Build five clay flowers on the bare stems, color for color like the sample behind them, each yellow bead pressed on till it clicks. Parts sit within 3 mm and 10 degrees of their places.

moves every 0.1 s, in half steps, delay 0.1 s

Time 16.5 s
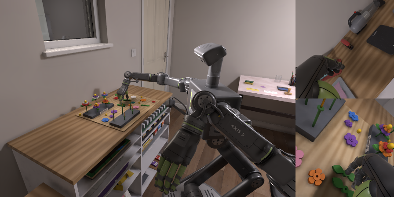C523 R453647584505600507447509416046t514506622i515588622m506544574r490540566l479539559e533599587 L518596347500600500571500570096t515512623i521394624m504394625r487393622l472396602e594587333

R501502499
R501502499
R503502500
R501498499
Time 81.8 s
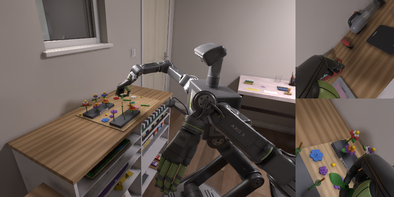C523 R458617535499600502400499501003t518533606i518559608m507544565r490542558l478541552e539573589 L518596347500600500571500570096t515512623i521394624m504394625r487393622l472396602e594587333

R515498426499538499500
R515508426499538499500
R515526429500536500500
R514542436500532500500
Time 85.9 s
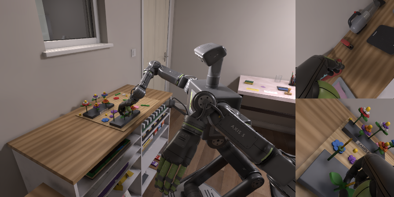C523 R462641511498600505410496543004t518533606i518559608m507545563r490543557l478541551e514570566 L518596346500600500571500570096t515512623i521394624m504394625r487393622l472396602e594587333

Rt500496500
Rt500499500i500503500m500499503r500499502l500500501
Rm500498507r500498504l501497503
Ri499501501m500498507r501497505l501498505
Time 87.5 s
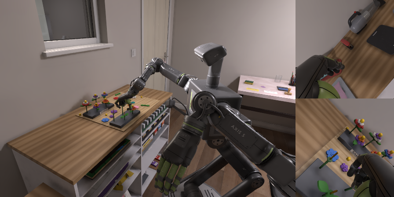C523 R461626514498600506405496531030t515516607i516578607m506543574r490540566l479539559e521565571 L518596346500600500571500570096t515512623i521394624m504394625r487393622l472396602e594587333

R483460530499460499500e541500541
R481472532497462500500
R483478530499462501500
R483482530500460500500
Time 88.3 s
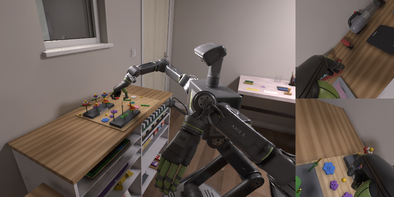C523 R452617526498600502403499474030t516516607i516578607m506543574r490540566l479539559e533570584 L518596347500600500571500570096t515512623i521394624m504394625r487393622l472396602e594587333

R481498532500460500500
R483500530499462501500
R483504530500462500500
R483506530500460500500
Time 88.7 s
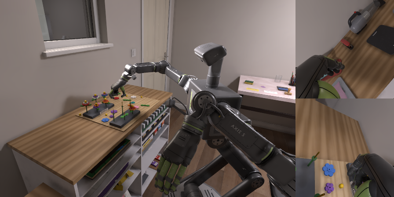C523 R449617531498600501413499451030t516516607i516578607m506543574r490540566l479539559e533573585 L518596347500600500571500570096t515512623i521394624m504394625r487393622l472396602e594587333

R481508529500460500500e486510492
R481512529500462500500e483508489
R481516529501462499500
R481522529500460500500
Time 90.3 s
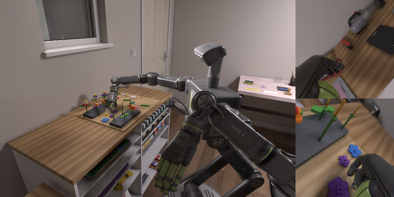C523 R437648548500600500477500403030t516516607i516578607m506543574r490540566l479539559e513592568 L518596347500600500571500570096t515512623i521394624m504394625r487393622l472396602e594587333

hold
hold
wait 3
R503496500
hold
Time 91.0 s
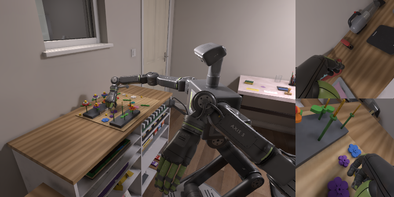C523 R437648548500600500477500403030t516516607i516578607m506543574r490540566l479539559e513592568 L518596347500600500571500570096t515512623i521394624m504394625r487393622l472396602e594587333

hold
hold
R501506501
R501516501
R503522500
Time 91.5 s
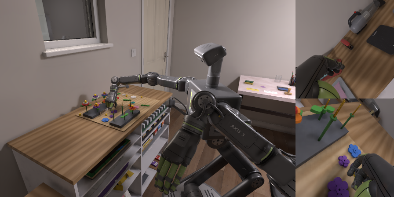C523 R437649548500600500477500403030t516516607i516578607m506543574r490540566l479539559e513592568 L518596347500600500571500570096t515512623i521394624m504394625r487393622l472396602e594587333

R503522500
R501518501
R500514500
R500510500
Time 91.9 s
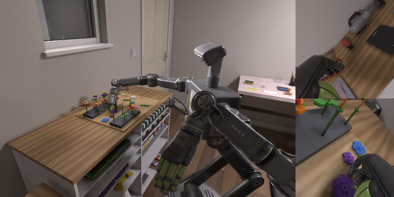C523 R437653548500600500477500403030t516516607i516578607m506543574r490540566l479539559e512595568 L518596347500600500571500570096t515512623i521394624m504394625r487393622l472396602e594587333

R503504500
R503502500
hold
hold
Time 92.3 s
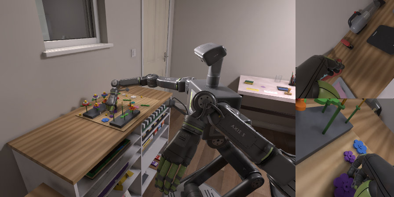C523 R437655548500600500477500403030t515516607i516578607m506543574r490540566l479539559e512595567 L518596347500600500571500570096t515512623i521394624m504394625r487393622l472396602e594587333

Rt501504500i500495501
R501502501500498500500i500495500
Rt501505500i500495500
Rt500501500i500499500
Rt500503499i500497499m500500498r500500499l500500499
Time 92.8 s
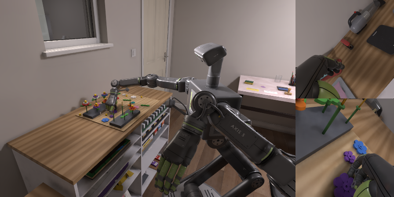C523 R437655548500600500478500403026t516518607i516575608m506543574r490540566l479539559e512596567 L518596346500600500571500570096t515512623i521394624m504394625r487393622l472396602e594587333

R503502503t500505499i501494499m500500497r500500497l501500497
Rt500506499m500500497
Ri501493499m500500497r500500497l501501497
Rt501506499m500500497r500500497
Rm500500497l500500498
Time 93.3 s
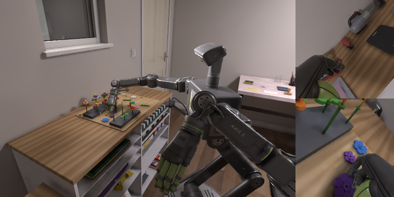C523 R437655548500600500478500403025t516519606i516574607m506543570r490540562l479540556e512596567 L518596346500600500571500570096t515512623i521394624m504394625r487393622l472396602e594587333

Rm500500497r500500497l500500498
R503500503
R503490503t500506499m500500497r500501497l500501498
R503478503
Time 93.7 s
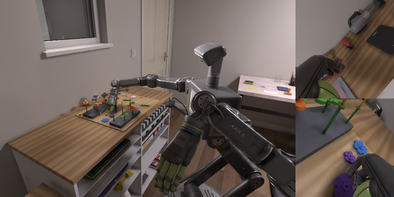C523 R437655548500600500478500403025t516519606i516574607m506543567r490540559l479540553e512596567 L518596346500600500571500570096t515512623i521394624m504394625r487393622l472396602e594587333

R503454500
R505434494m500501498r500501498l500501499
R509412487500498500500
R518400478500496500500e513448515
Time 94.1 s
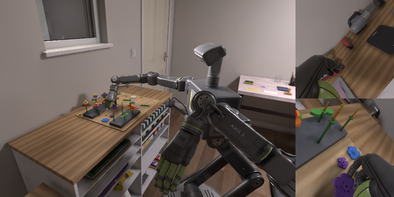C523 R438644547500600500478500403025t516519607i516574608m506544564r490542557l478541552e513592569 L518596347500600500571500570096t515512623i521394624m504394625r487393622l472396602e594587333

R526398464500494500500m500501499r499502499l500500499e518444516
R532406451499490499500
R543422436499488499500
R551438425499486499500
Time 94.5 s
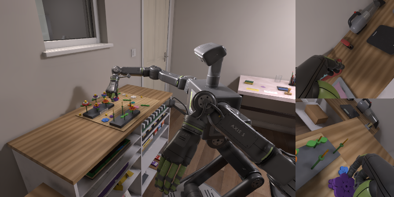C523 R443624539500600500483500401026t516519607i516574608m506545563r490543556l478542551e516581572 L518596347500600500571500570096t515512623i521394624m504394625r487393622l472396602e594587333

R557460416499484499500
R559484410499484499500e513488509
R558516415499484499500e507498507
R553540423499486499500e500510503
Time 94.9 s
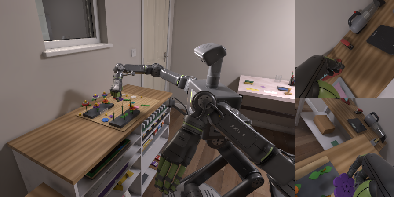C523 R455618520501600500495500400026t516519607i516574608m506545563r490543555l478542551e520577575 L518596346500600500571500570096t515512623i521394624m504394625r487393622l472396602e594587333

R536554446499490499500e500518503
R523558470497494500500
R512546487497496500500
R506528497
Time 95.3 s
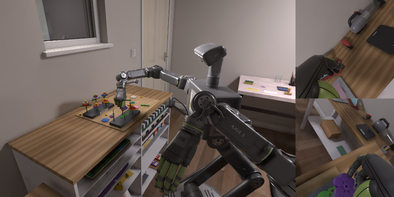C523 R462629510501600500501500400026t516519607i516574608m506545563r490543555l478542551e520580576 L518596346500600500571500570096t515512623i521394624m504394625r487393622l472396602e594587333

R501512501
hold
hold
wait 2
R503500503499500501500
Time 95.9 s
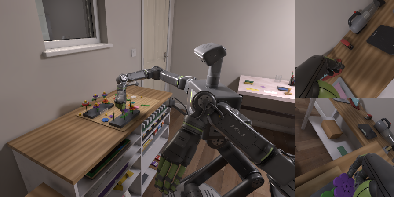C523 R462632510501600499502499400026t516519607i516574608m506545563r490543555l478542551e519582576 L518596346500600500571500570096t515512623i521394624m504394625r487393622l472396602e594587333

R503502503
R501504501
R501506501
R501506501
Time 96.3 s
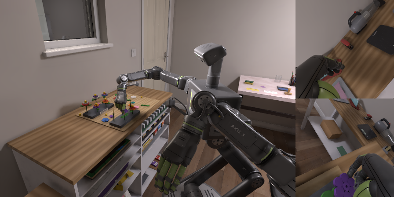C523 R462633510501600499502499400026t516519607i516574608m506545563r490543555l478542551e520583576 L518596346500600500571500570096t515512623i521394624m504394625r487393622l472396602e594587333

R501504501
hold
hold
hold
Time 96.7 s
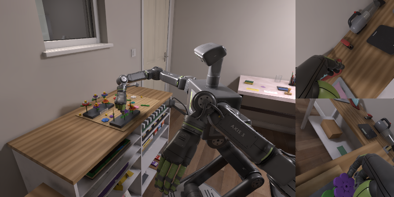C523 R462634510501600499502499400026t516519607i516574608m506545563r490543555l478542551e520583576 L518596346500600500571500570096t515512623i521394624m504394625r487393622l472396602e594587333

R503506500t500509498i501491497
R503512500
R503518503
R501520501t501510498
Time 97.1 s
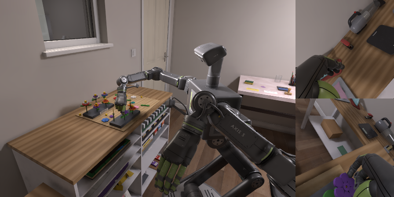C523 R462636510501600499502499400025t516519607i516574607m506545563r490543555l478542551e520584576 L518596346500600500571500570096t515512623i521394624m504394625r487393622l472396602e594587333

R501516501
R501510501t500507498i501493498
Rt500502499i500497499
Rt499499500i500501500
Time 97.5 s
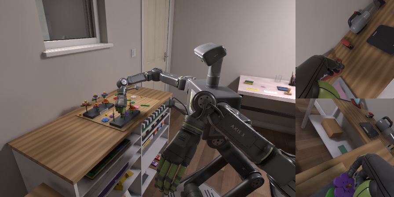C523 R462639510501600499502499400025t516519607i516574607m506545563r490543555l478542551e519586576 L518596346500600500571500570096t515512623i521394624m504394625r487393622l472396602e594587333

Rt499497501i500503500
R503498500t499497501
Rt499498501
Rt500499500i499501500m500499502r500499502l500499501
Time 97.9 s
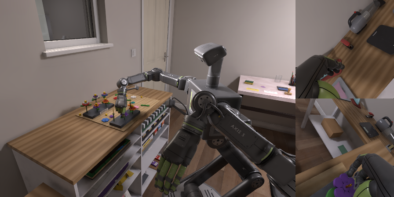C523 R462639510501600499502499400030t515516608i516577607m506545563r490543555l478542551e519586576 L518596346500600500571500570096t515512623i521394624m504394625r487393622l472396602e594587333

Rt501500499m500498506r500498504l500499504
Ri500501500m500498507r501496505l501498506
Rm500499507r500499506l501500504
Rm500500505r500500504l500500503
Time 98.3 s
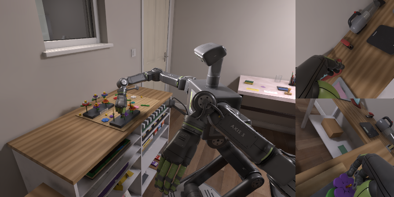C523 R462639510501600499502499400029t516516607i516578607m506543569r490540560l478540555e519586576 L518596346500600500571500570096t515512623i521394624m504394625r487393622l472396602e594587333

Rm500501504r500501503l500500502
Rr500500502
R501496501r500500502l501500501
R501488501l501500501
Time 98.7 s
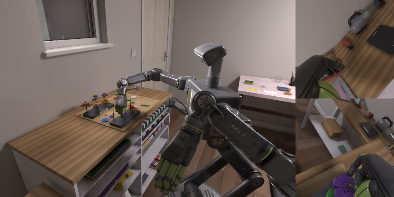C523 R462639510501600499502499400030t516516607i516578607m506544574r490541564l478540558e519586576 L518596346500600500571500570096t515512623i521394624m504394625r487393622l472396602e594587333

R503476503t500504500i500495500r500500501l501499502
R503458506499502501500e509476505
R502440510499506501500t500501500i500499500e510472507
R502424524500516500500t501504499i501497499m500500499r500500499l500500499e519474515
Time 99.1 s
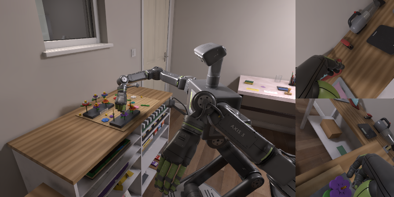C523 R462633510500600498501498400025t516519607i516574608m506544574r490541566l479539560e520583577 L518596346500600500571500570096t515512623i521394624m504394625r487393622l472396602e594587333

R503422538501526499500t500500499i500498500m500499500r500499500l500500499e530474523
R504438551500534500500t501503499i501494499m500500498r500500499l500500498e542476531
R506458555500536500500t500500501i500500501m500500501r500500501l500500501e545488534
R505474556500538500500t500500501l500500501
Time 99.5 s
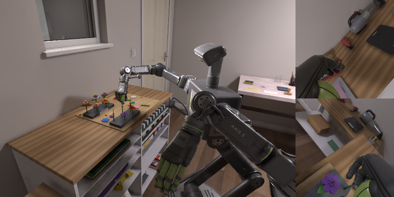C523 R463619519500600498480498402021t516521606i517570607m506544573r490540565l479539558e526578581 L518596346500600500571500570096t515512623i521394624m504394625r487393622l472396602e594587333

R503488555500538500500
R503496555501538499500
R502500557501538499500
R503506555501536501500
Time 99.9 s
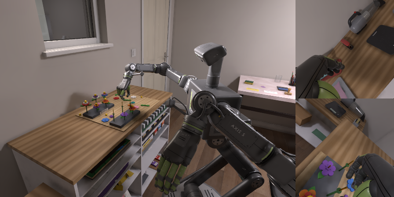C523 R463617532500600499450499413022t516521607i517572608m506544574r490540566l478539560e538579589 L518596347500600500571500570096t515512623i521394624m504394625r487393622l472396602e594587333

R503510555501536501500
R503514555500538500500
R503516555500538500500
R503520555501538499500
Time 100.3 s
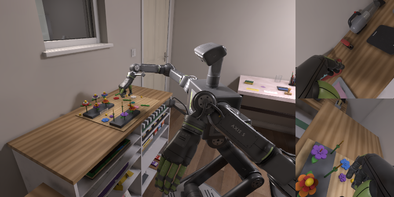C523 R463619542499600499431499428022t516521607i517572608m506544574r490540566l478539560e545581593 L518596347500600500571500570096t515512623i521394624m504394625r487393622l472396602e594587333

R503522555501538499500
R503524555500538500500
R503528555501536501500
R503530555501536499500
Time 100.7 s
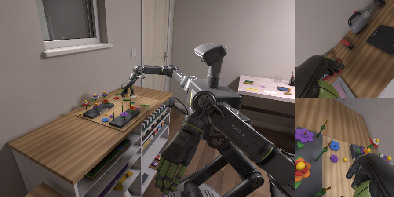C523 R464625554500600500413499450022t516521607i517572608m506544574r490540566l478539560e552585596 L518596347500600500571500570096t515512623i521394624m504394625r487393622l472396602e594587333

R503534555501538499500
R500536555500538500500
R502540554500538500500
R503546555501536499500
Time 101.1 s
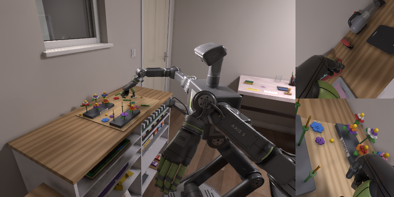C523 R464632566500600500403500476022t516521607i517572608m506544574r490540566l478539560e558588598 L518596347500600500571500570096t515512623i521394624m504394625r487393622l472396602e594587333

R503550552503534500500
R503550544501530501500
R501548534500524500500
R502538521500516500500
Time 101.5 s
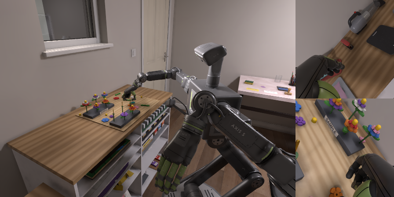C523 R465643577500600500400500500022t516521607i517572608m506544574r490540566l478539560e562590599 L518596347500600500571500570096t515512623i521394624m504394625r487393622l472396602e594587333

R500526508
R501512501
hold
hold
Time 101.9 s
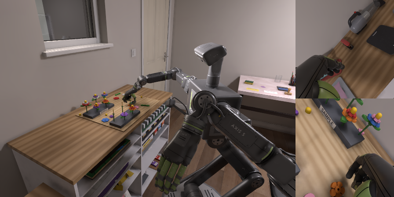C523 R465648579500600501400500505022t516521607i517572608m506544574r490540566l478539560e562591599 L518596347500600500571500570096t515512623i521394624m504394625r487393622l472396602e594587333

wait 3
R499498499
hold
R499498499
hold
hold
R500508500
R500516500
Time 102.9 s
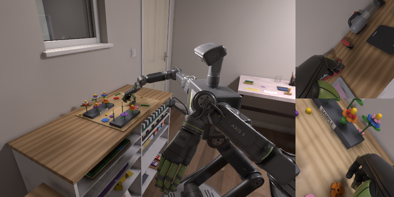C523 R465648579500600501400500505022t516521607i517572608m506544574r490540566l478539560e561591599 L518596347500600500571500570096t515512623i521394624m504394625r487393622l472396602e594587333

R500522500
R500524500
R500520500
R500514500
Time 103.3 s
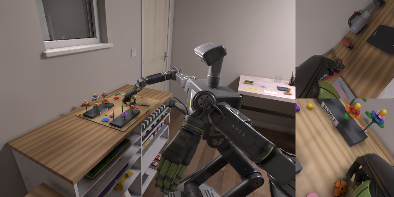C523 R465653579500600501400500505022t516521607i517572608m506544574r490540566l478539560e561591599 L518596347500600500571500570096t515512623i521394624m504394625r487393622l472396602e594587333

R500510500
R501506501
R501502501501502499500
Ri499501500
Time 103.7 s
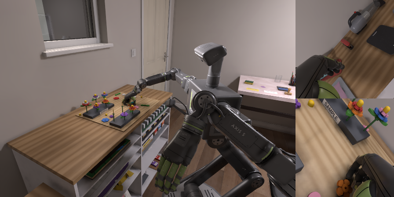C523 R464655579500600501400500505022t516521607i517572608m506544574r490540566l478539560e560591599 L518596347500600500571500570096t515512623i521394624m504394625r487393622l472396602e594587333

hold
Rt501505499i500495500
Rt501505500
hold
